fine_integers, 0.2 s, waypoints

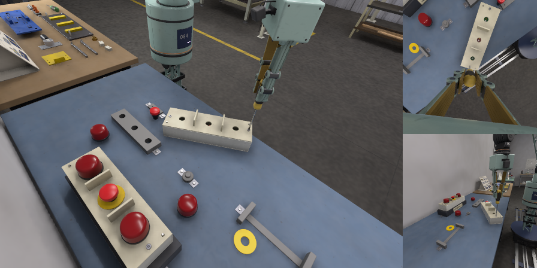R 890 -394 237, 0 0 -100, -70 71 0, 30. Base. Camera 1085 -895 569, -43 53 -74, 72 69 8
88964,-39438,23656,-11869,29078,-69,3048,0,0,0

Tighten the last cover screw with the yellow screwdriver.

88889,-39324,23356,-6498,30738,-65,2046,13,-4,-1
